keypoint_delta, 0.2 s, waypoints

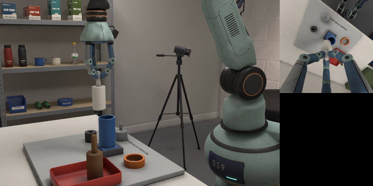R -123 108 851, 0 100 0, 51 0 -86, 8, tips 0 -12 146, 11 6 146, -10 6 146. Base. Camera 367, 0 19 98, 100 0 0

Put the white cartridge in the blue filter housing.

R520506494506500493498500507t500513493i484491490m516490489
